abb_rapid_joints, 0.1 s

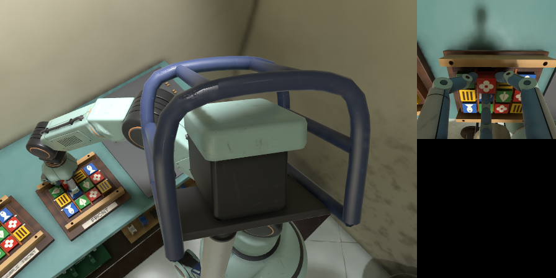R joints -36 39 88 -6 47 157, 442 330 60, 0 0 -100, -46 -89 0, 36, tips 0 -27 146, 23 13 146, -22 12 146. Torso joints 285. Base. Camera -106 386 1132, 32 -41 -85, -64 -76 12
MoveAbsJ [-35.8,39.0,88.3,-5.7,46.8,156.9], vmax, fine, tool0;
g_MoveTo 36.0;
Set_thumb [0.0,-26.5,145.9];
Set_index [23.0,12.9,145.7];
Set_middle [-22.2,11.7,145.7];
Set_torso [285.4];
Set_base [0.0,0.0,0.0];

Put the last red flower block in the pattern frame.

g_MoveTo 38.6;
Set_thumb [0.0,-28.7,145.9];
Set_index [25.1,13.9,145.7];
Set_middle [-24.2,12.7,145.7];
Set_base [-0.1,0.2,0.0];
